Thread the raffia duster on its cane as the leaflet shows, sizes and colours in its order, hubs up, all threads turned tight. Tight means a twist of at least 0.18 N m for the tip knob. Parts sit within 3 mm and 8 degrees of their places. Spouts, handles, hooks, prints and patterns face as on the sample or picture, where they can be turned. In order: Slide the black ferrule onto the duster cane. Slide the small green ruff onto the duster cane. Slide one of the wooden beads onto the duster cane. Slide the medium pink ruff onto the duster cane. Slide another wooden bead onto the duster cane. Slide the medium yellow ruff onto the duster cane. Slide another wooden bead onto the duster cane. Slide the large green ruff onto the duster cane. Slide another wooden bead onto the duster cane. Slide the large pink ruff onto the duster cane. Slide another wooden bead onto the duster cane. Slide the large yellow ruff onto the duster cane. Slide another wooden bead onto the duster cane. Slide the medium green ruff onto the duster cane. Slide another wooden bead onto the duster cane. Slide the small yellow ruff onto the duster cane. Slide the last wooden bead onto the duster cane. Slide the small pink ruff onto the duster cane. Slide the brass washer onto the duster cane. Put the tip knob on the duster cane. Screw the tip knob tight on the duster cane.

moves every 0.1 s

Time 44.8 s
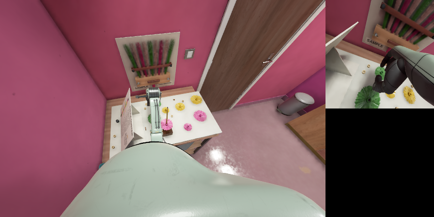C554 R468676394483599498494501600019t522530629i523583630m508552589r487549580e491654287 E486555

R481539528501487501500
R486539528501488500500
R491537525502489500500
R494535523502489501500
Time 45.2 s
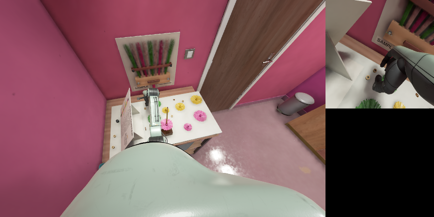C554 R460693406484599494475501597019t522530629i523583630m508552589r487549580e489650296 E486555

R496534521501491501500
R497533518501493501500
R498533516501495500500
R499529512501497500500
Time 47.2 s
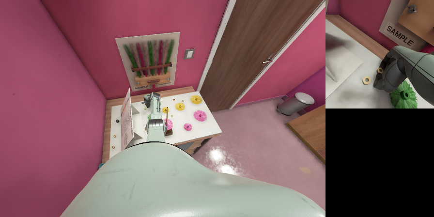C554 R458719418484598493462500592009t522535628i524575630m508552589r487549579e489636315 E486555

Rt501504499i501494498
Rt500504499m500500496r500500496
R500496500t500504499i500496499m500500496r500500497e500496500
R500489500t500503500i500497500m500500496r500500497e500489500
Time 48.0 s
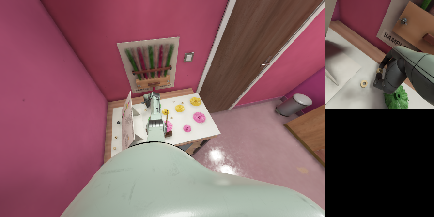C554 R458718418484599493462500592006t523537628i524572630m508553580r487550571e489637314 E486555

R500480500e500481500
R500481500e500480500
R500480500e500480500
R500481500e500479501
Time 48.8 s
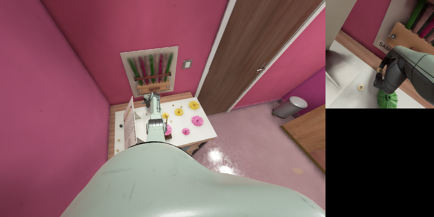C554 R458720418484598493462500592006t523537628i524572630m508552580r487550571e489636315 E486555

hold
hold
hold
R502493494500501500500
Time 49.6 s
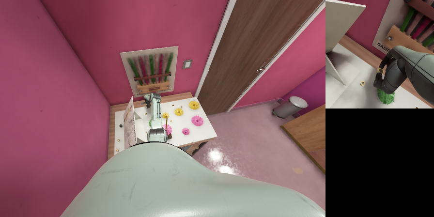C554 R460714413484599494466500594006t523537628i524572630m508553580r487550571e490646303 E486555

R510476478500505500500t500503499i501495498m500501497r500501497
R512474476499505500500t500504499
R514471473499505500500m500500498r500501498
R517468471499506500500t500505498i501493497
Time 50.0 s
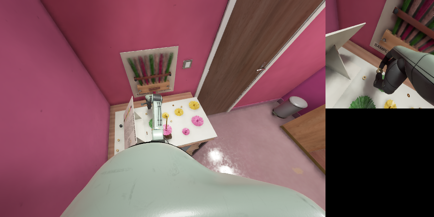C554 R465701401484599497474499597006t523537628i525571630m508554577r487551569e492653289 E486555

R519467468499507500500m500500499r500500499
R521466467499507500500
R521467468499506500500
R523467469499506500500
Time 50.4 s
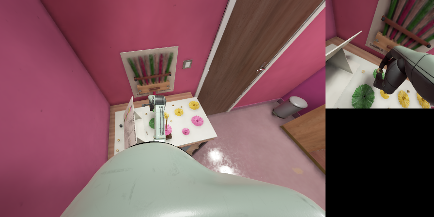C554 R474686387483599499485499599006t523537628i524571630m508554576r487551568e494658277 E486555

R524468468499506500500
R525468468499506500500
R526469469498506500500
R527470469498506500500
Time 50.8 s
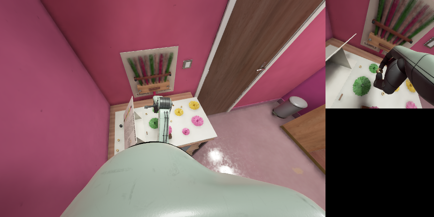C554 R485672373483598500495499600006t523537628i524571630m508554576r487551568e496661269 E486555

R528470470499506500500
R529471469499506500500
R528472469499506500500
R526476469499506500500
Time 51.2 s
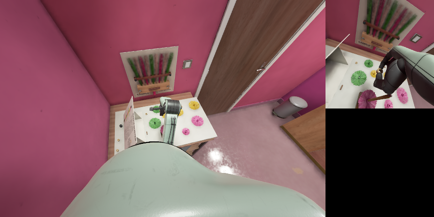C554 R497659359482598502504499600006t523537628i524571630m508554576r487551568e498661265 E486555

R524482469498507500500
R519489473498507500500
R514494479499506499500
R508497487499504499500
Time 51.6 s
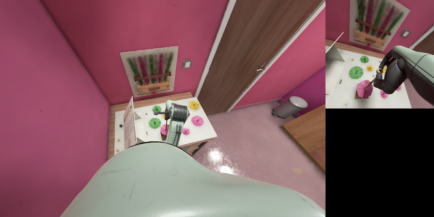C554 R505653347483598503515499599006t523537628i524571630m508554576r487551568e499662260 E486555

hold
Rt500504499i501494498m500500499
Rt500503499i501496498
R500501501t500502500m500500502r500500501
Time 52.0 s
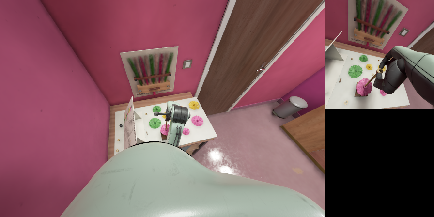C554 R506653346483598503516500599006t522537628i525571631m508554576r487551568e499662260 E486555

R500506500i500497498m500500503r500499503
R501511500m500499504
R501513500
R500514500500500501500
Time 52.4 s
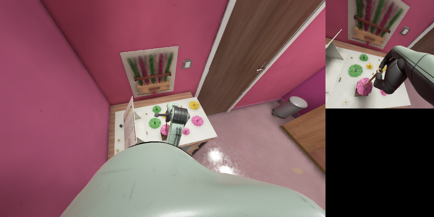C554 R506657346483599503516500599006t522537629i524571630m508553580r487550570e498663257 E486555

R500515500501500505500
R501516500502500510500
R501519500502500513500
R501521500502500514500
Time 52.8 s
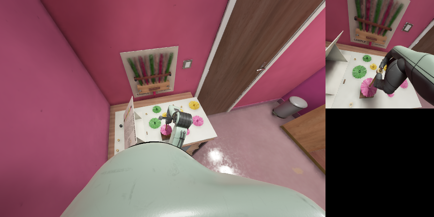C554 R506664346470595504515500599006t522537629i524571630m508553580r487550571e496663250 E486555

R501527500502500511500t500503498i501496498r500500501
R501534500502500507500t500504498i501495498r499500500
R500541499501501504500t500505498m500501498r500500499
R500545499i501494497m500501497r500501498
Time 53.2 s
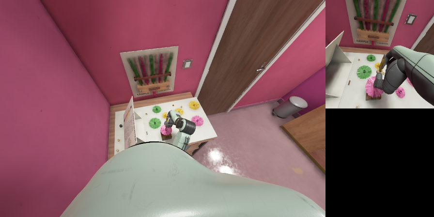C554 R506679346458591506516500599006t522537628i524571630m508553580r486550571e492663242 E486555

R499547500t500505498r500501497
R500547500t500506498i501493497m500500498
R500544500
R500539500t500504499i501495498
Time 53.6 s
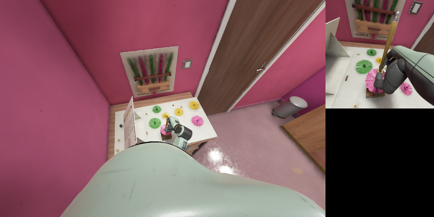C554 R506697346458590506516500599006t522537628i524571630m508554577r486551568e489663237 E486555

R500528499t500502499i500498499
R500517499t500499500i500501500m500500501
R500508500
Rt500499500i500501500
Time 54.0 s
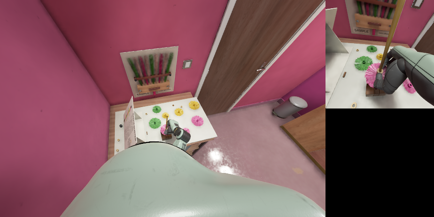C554 R506708346458591507516500599008t522536629i524572631m508553577r486551568e489663236 E486555

Rt500499500
Rt500497500i500503499
R500500500t500493500i499508499m500499503r500499503
Rt500495500m500499507r500499506
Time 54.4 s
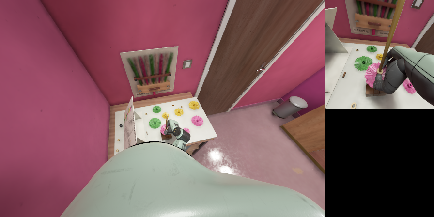C554 R506708346458591507516500599013t522532629i524576630m508553578r486551568e489663236 E486555

Rt500499500i499504500m500499508r500499506
R506498499t500499500i499503500m500500507r500499507
R517494498m500500505r500499506
R527493505500502500500t500499500r500499505
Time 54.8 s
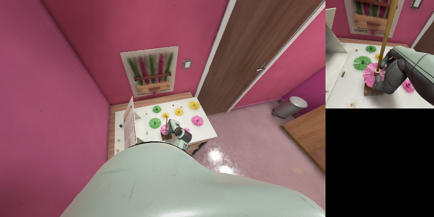C554 R509707346458591507516500599018t522530629i523582630m508552587r486549577e489663237 E486555

R533496517500506500500i500501500m500500502
R533502529499510500500
R529507538499513499500
R524511542500515498500
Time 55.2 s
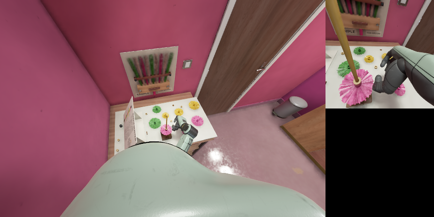C554 R523707357459591512529501596019t522529629i523583630m508552589r486549580e495663248 E486555

R520515542500516498500
R516519542500515498500
R513522542500515498500
R512523543500516498500
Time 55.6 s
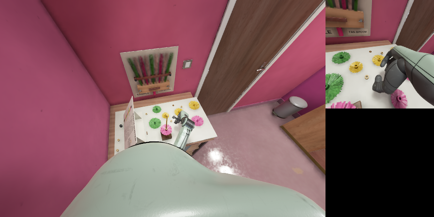C554 R532716376464591519550501586019t522529629i523583630m508552589r486549580e501662260 E486555

R510521544501516498500
R509519544501516498500
R508518544500516499500
R508518540500514499500
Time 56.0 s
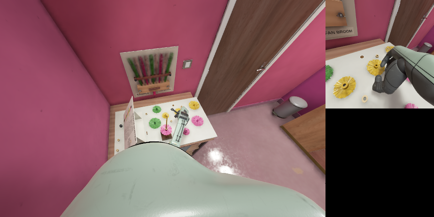C554 R537725396471592527569501572019t522529629i523583630m508552589r486549580e506658277 E486555

R507520532500510498500
R506522525501508498500
R505523516501505499500
R504521509500503499500
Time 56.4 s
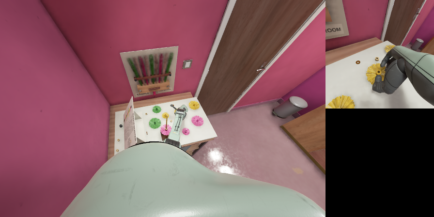C554 R540734407475592530577500563019t522529629i523583630m508552589r486549580e509651292 E486555

R502513503
hold
R499501499
R499500500
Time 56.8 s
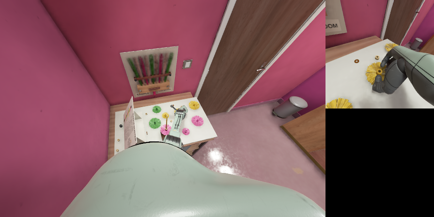C554 R541738408476592530578500562019t522529629i523583630m508552589r486549580e510649295 E486555

hold
hold
R502505502
R504509504t500501500i500499500
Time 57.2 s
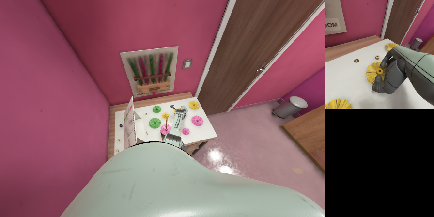C554 R541739409476592530578500562019t522529629i523583630m508552589r486549580e510648296 E486555

R504510504t500505500i500496500
R502510501t500508500i501492500
R501506500t500506500i500499500
Rt500501499i500499499m500500499r500500499
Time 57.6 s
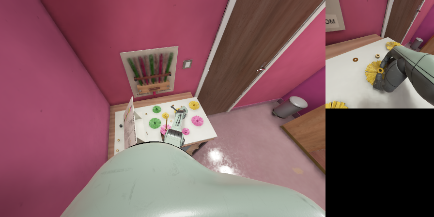C554 R542742410476592530578500562010t522536629i523578630m508552589r486549580e512644302 E486555

Rt500502499i500498499m500500496r500500496
Rt501503498i501495498
Rt500502499i500497499m500500496r500500496
Ri500498500m500500496r500500497
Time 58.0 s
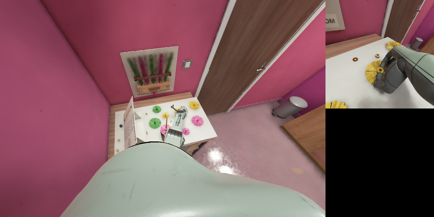C554 R542743409476592530578500562007t522538627i524575629m508552584r486549575e512644302 E486555

Rt500500501i500499501m500500496r500500497
R499499500m500500496r500501497
R499491500t500501500i500498500m500501498
R500482499t500502500
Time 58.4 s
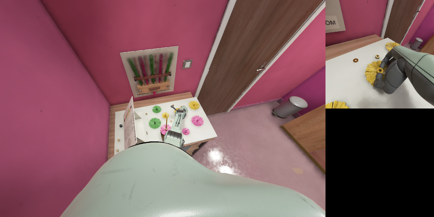C554 R542740409476592530578500562008t522537628i524575630m508553580r486550572e512646300 E486555

R499476497501498501500
R496474492501497501500t500503499
R494474489500496500500i500497499
R493473488500495500500t500504499m500500499r500501498
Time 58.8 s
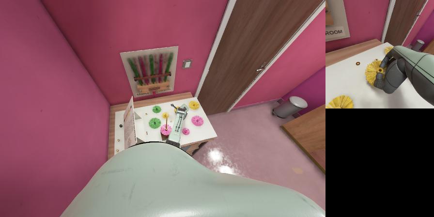C554 R540728406474592530575500566007t522538628i524574630m508553580r486550571e509652289 E486555

R491471485500493500500i501496499m500500497
R488468480500492500500t501504498i501496498r500501497
R486465477500491501500t501505498i501495498m500501497
R485461474500490501500r500501498
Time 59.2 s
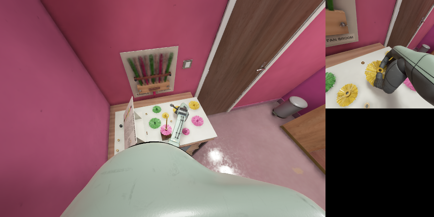C554 R534713397471592527567499575006t523539628i524574630m508554577r486551568e505658277 E486555

R485459474499489500500
R486458474499489500500t500505498i501495498
R486458475500490501500
R486458475500490501500
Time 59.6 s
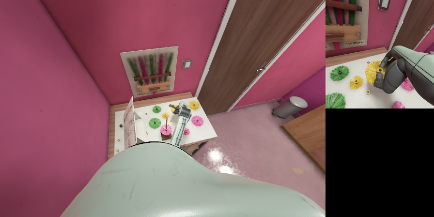C554 R528694385468592522555499584006t522539628i524574630m508554576r486552567e502661267 E486555

R486457476499490501500
R487456476499491501500
R487456476499491501500
R486457476499491501500
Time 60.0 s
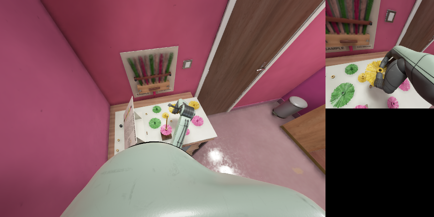C554 R521675373465592517543499590006t522539628i524574630m508554576r486552567e502661263 E486555

R487457477499491501500
R487456476499491501500
R486459475499491501500
R485463473499490501500
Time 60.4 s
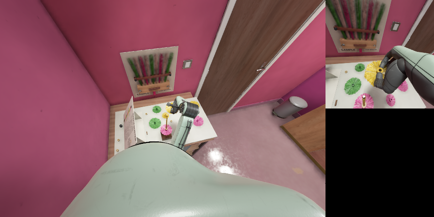C554 R515656362463592513531499595006t522539628i524574630m508554576r486552567e503661265 E486555

R483473471499489501500
R482485469499488501500
R483494471499489501500
R486501476499491500500
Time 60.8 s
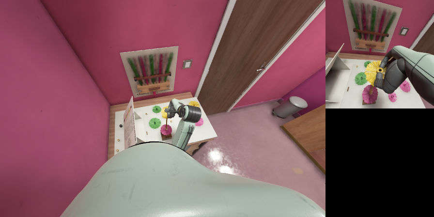C554 R507650349462592507515499599006t522539628i524574630m508554576r486552567e503662262 E486555

R491503485499494500500
R497502495t500504499
R500501500t500503499i500496498
Rt500501500i500498499m500499501r500499501
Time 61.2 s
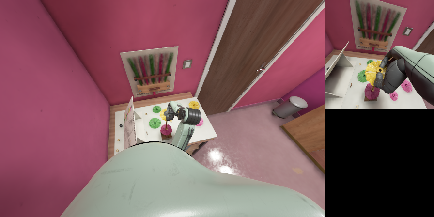C554 R505651346462592505511500599007t522538628i524574630m508554576r486552567e501662260 E486555

Rm500499502r500499502
R500503500m500499503r500499503
R500509500m500500503
R500513500
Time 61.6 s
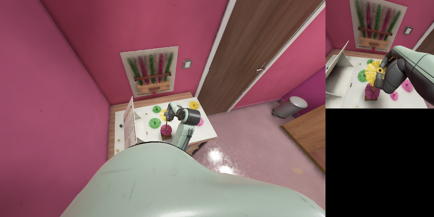C554 R506654346461592504511500599007t522538629i524574630m508553579r486551570e501662258 E486555

R500514500
R500518500
R500524499t500503499m500499501r500499501
R500531500
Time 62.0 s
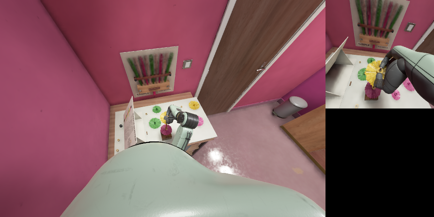C554 R506663346461592504511500599007t522538629i524574630m508553580r486550571e498663253 E486555

R500539500
R500544500i500497499
R500545499t501504499m500501498r500501499
R500545499t501504498i501496498m500501497r500501498
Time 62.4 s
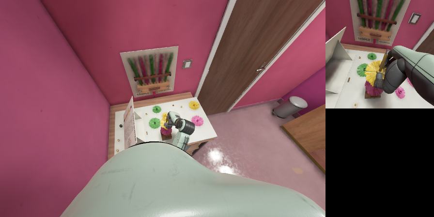C554 R506682346461592504511500599006t522538629i524574630m508553580r486550571e493663243 E486555

R500545500t501505498i501495498r500501497
R500542500t500505498m500501497
R500537500r500501498
R500528500t500502499i500498499m500500499r500501500
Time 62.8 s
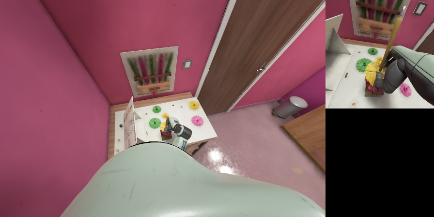C554 R506700346461592504511500599006t523539628i524574630m508554576r486551568e490663238 E486555

R500518500t501500500i500501500m500499502r500500501
R500509500t500499500
R500503499t500499500i500501500r500499501
Rt500499500i500501500
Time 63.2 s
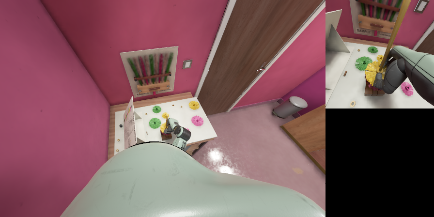C554 R506704346461592504511500599008t523537629i524576630m508553578r486551569e490663237 E486555

R500500500t500498500i500502500
Rt500495500i499504499
Rt500496500i500503500
Ri500502500
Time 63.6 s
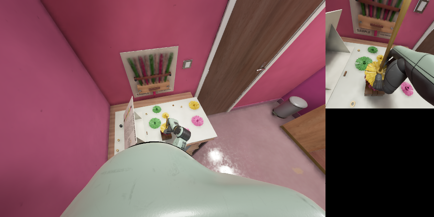C554 R506704346461592504511500599014t523533628i523579630m508553578r486551569e489663237 E486555

R503499500t500498500i500502500m500500501r500500501
R514495499t499496500i499503500m500499506r500499505
R522489503500498500500t499497500m500500507r500498507
R520480518500494499500m499500507r500498507
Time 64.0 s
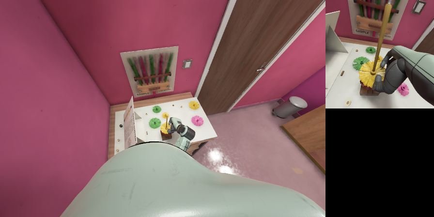C554 R512700347461592504509500600018t522530628i523582630m508553584r486549575e491663240 E486555

R511474532500489497500m499500505r500499505
R498472540499486495500m500500504
R486471541500485495500r500500502
R476470537501485495500
